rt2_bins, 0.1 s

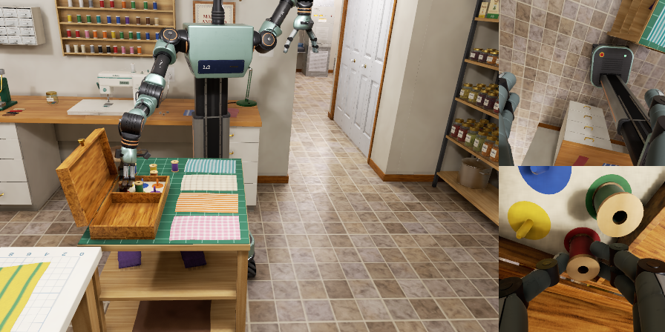R 617 -494 925, 6 -22 -97, 97 26 0, 21, tips 0 -20 145, 12 16 147, -12 18 146. L 314 326 1371, 0 0 -100, 0 -100 0, 126, tips 0 75 145, 12 -74 147, -12 -74 147. Base. Camera 2010 -467 1582, -87 29 -40, 30 95 3

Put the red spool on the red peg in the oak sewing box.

0 128 128 128 128 128 128 243 128 126 129 128 129 129 128 129 129 128 128 128 128 128 128 0 128 128 128 128 128 128 128 128 128 128 128 128
